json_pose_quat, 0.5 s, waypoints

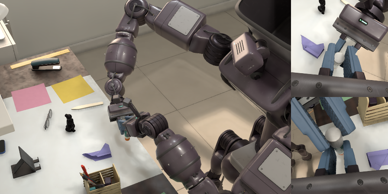R 675 -200 109, 17 86 -49, 98 -21 -2, 17. L 679 -186 156, 24 -83 -50, -96 -28 0, 20. Camera 1140 818 1198, -37 -68 -64, -88 48 -1
{"right": {"position": [0.675, -0.200, 0.109], "rotation": [0.325, -0.672, -0.540, -0.388], "gripper": 0.017}, "left": {"position": [0.679, -0.186, 0.156], "rotation": [0.298, 0.692, -0.522, 0.399], "gripper": 0.020}}

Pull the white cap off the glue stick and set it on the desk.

{"right": {"position": [0.674, -0.199, 0.107], "rotation": [0.323, -0.674, -0.541, -0.385], "gripper": 0.009}, "left": {"position": [0.678, -0.187, 0.182], "rotation": [0.300, 0.690, -0.521, 0.402], "gripper": 0.010}}
